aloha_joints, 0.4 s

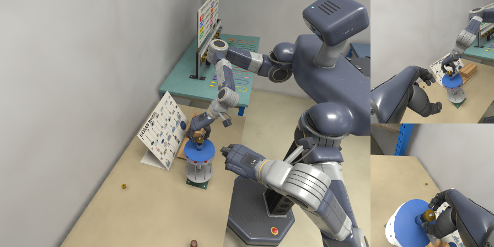R joints 9 100 -97 102 61 -77 88, 452 58 1066, 0 0 -100, 98 19 0, 38, tips 14 20 125, 23 73 125, 6 73 125, -10 40 64, -22 39 57. L joints 89 71 -40 108 120 -97 -4, 333 293 1236, 0 -42 -91, -79 55 -26, 50, tips 14 -14 124, 24 -79 126, 6 -80 125, -10 -40 66, -21 -39 60. Torso joints 646. Base. Camera 460 647 1753, 6 -71 -71, -100 -5 -4
[1.560, 1.237, -0.699, 1.889, 2.096, -1.688, -0.067, 0.52, 0.014, -0.014, 0.124, 0.024, -0.079, 0.126, 0.006, -0.080, 0.125, -0.010, -0.040, 0.066, -0.021, -0.039, 0.060, 0.160, 1.748, -1.688, 1.781, 1.061, -1.352, 1.536, 0.40, 0.014, 0.020, 0.125, 0.023, 0.073, 0.125, 0.006, 0.073, 0.125, -0.010, 0.040, 0.064, -0.022, 0.039, 0.057, 0.646, 0.000, 0.000, 0.000]

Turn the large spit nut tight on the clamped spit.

[1.561, 1.236, -0.699, 1.887, 2.096, -1.689, -0.069, 0.52, 0.015, -0.014, 0.124, 0.024, -0.080, 0.125, 0.006, -0.080, 0.125, -0.010, -0.040, 0.066, -0.021, -0.039, 0.059, 0.364, 1.718, -1.660, 1.756, 1.322, -0.912, 0.668, 0.40, 0.015, 0.020, 0.125, 0.023, 0.072, 0.125, 0.006, 0.073, 0.125, -0.010, 0.040, 0.066, -0.021, 0.039, 0.059, 0.646, 0.000, 0.000, 0.000]
